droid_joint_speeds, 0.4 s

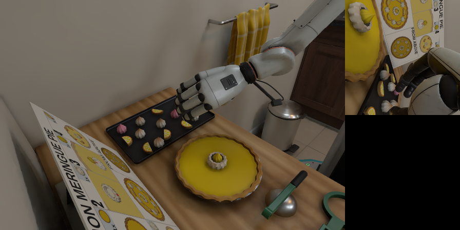R joints 44 22 120 -2 -30 -35, 552 -487 951, 13 -70 -71, 98 -3 21, 30, tips 21 41 177, 30 92 178, 6 92 178, -18 94 173, -39 96 155. Torso joints 517. Camera 991 -122 1370, -56 -57 -60, -68 73 -6

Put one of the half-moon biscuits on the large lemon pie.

[-0.06, 0.18, -0.15, 1.02, -0.05, -0.63, 0.78, 0.000, 0.000, 0.000, 0.000, 0.000, 0.000, 0.000, 0.000, 0.000, 0.000, 0.000, 0.000, 0.000, 0.000, 0.000, 0.000]
